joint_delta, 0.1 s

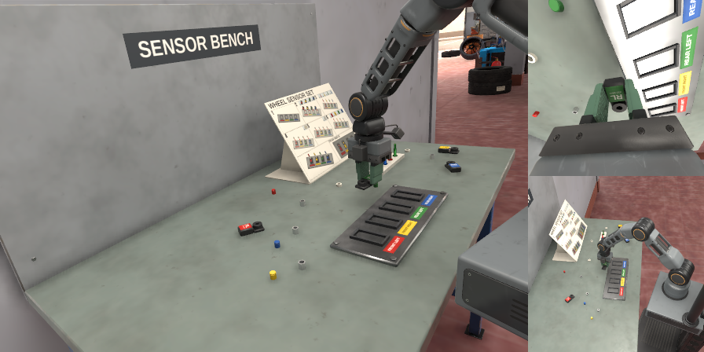R joints 8 46 93 0 41 77, 555 -72 84, 0 0 -100, -100 -7 0, 29. Torso joints 545. Base. Camera -29 601 435, 80 -49 -34, -55 -82 -13

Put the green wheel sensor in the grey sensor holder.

R506476549499475670471
